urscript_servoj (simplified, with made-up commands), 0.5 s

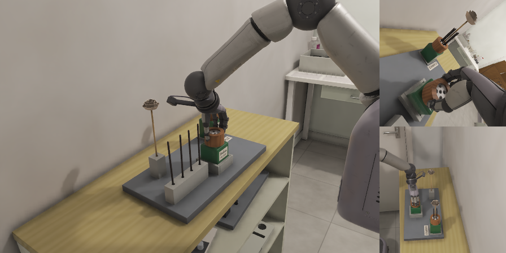R joints 142 -10 13 94 137 61 -56, 513 -130 133, 0 0 -100, 16 -99 0, 50, tips 13 8 105, 18 69 105, 4 71 105, -11 66 102. Torso joints 774. Base. Camera 40 543 548, 58 -69 -43, -78 -62 -5
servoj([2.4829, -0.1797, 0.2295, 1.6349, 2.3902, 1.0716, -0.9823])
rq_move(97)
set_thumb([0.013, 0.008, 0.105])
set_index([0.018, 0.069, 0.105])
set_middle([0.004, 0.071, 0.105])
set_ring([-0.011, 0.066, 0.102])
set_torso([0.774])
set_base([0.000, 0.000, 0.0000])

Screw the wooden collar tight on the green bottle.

servoj([2.5006, -0.1695, 0.2357, 1.6747, 2.3477, 1.0207, -1.0115])
rq_move(66)
set_thumb([0.013, 0.001, 0.105])
set_index([0.018, 0.074, 0.105])
set_middle([0.004, 0.077, 0.106])
set_ring([-0.011, 0.073, 0.102])
set_base([0.000, 0.000, 0.0001])
